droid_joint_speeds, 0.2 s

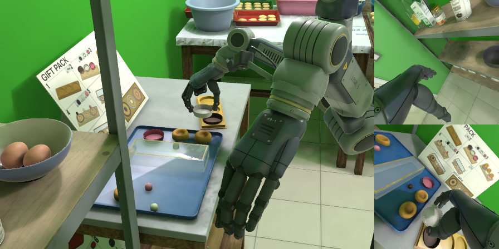R joints 82 -2 -26 110 16 -75 -28, 331 -456 83, 0 0 -100, 88 -47 0, 56, tips 15 11 125, 24 82 125, 6 81 125, -10 42 56, -22 42 51. L joints -25 55 31 89 -35 -96 0, 593 208 303, 0 0 -100, -94 -34 0, 96, tips 15 12 123, 21 -106 124, 4 -106 125, -13 -107 122, -28 -104 102. Torso joints 699. Base. Camera 881 632 726, -36 -79 -50, -90 43 -4

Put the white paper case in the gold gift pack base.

[0.33, 0.32, 0.44, -0.27, 0.51, -0.26, -0.66, 0.57, 0.000, 0.000, 0.000, 0.000, 0.000, 0.000, 0.000, 0.000, 0.000, 0.000, 0.000, 0.000, 0.000, 0.000, 0.000, 0.00, 0.00, 0.00, 0.00, 0.00, 0.00, 0.00, 0.00, 0.000, 0.000, 0.000, 0.000, 0.000, 0.000, 0.000, 0.000, 0.000, 0.000, 0.000, 0.000, 0.000, 0.000, 0.000, 0.000, 0.000, 0.000, 0.00]
